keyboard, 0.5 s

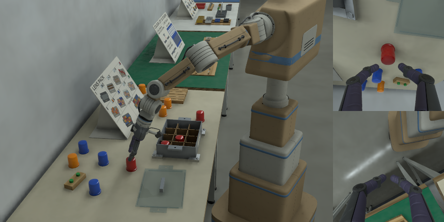R 507 837 2109, 0 100 -1, -75 -1 -66, 8, tips 0 -13 146, 0 12 146. L -179 856 1283, -40 91 -2, 6 0 -100, 44, tips 0 31 146, 0 -30 147. Base. Camera 933, -2 46 89, 100 4 0

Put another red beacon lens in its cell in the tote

L> f22 w1 z4 thumb 0 2 0 index 0 -1 0
